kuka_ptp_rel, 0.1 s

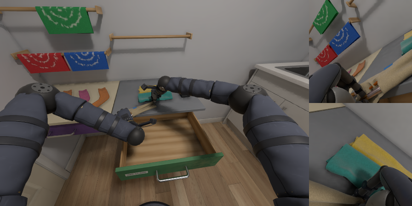R joints 96 15 -104 70 74 -51 53, 683 4 820, -2 9 -100, 97 23 0, 0, tips 14 36 125, 24 50 126, 7 49 126, -10 42 61, -22 40 55. L joints 100 22 -126 119 27 -111 137, 549 167 813, 53 31 -79, -66 -44 -61, 0, tips 15 -37 124, 16 -55 126, 6 -45 63, -10 -42 56, -22 -42 51. Torso joints 533. Base. Head 0 39. Camera 136 0 1256, 78 0 -63, 0 -100 0

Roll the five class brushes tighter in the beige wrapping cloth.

L: PTP_REL {A1 0.01, A2 0.14, A3 -0.07, A4 0.12, A5 -0.09, A6 0.01, A7 0.02}
L: GRIP(0.4)
